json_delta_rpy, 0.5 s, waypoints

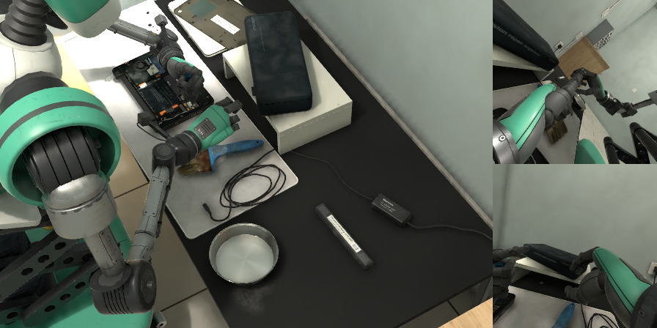R 533 52 146, 57 48 -67, 79 -7 61, 32, tips 15 23 125, 24 70 125, 6 70 125, -10 40 66, -21 39 59. L 468 170 130, -67 -74 3, -74 67 -2, 0, tips 67 -94 80, 23 -42 60, 6 -41 60, -12 -35 47, -29 -43 56. Camera 126 -988 1412, 24 56 -79, 88 -47 -6

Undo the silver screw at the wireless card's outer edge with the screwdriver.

{"right": {"position": {"x": 0.7, "y": 0.4, "z": -1.0}, "rotation": {"roll": 0.0, "pitch": 0.1, "yaw": 0.0}, "thumb": {"thumb_x": 0.4, "thumb_y": -0.2, "thumb_z": -0.7}, "index": {"index_x": -0.1, "index_y": -0.4, "index_z": 0.2}, "little": {"little_x": 0.1, "little_y": 0.0, "little_z": -0.3}}, "left": {"position": {"x": 19.1, "y": -14.0, "z": -5.4}, "rotation": {"roll": -0.6, "pitch": 1.3, "yaw": 20.3}, "thumb": {"thumb_x": -2.3, "thumb_y": -1.3, "thumb_z": -0.1}, "index": {"index_x": 0.0, "index_y": -2.7, "index_z": -4.2}, "middle": {"middle_x": -0.3, "middle_y": -2.7, "middle_z": -4.8}, "ring": {"ring_x": 0.0, "ring_y": -1.9, "ring_z": -0.8}, "little": {"little_x": -0.1, "little_y": -0.9, "little_z": -1.5}}}
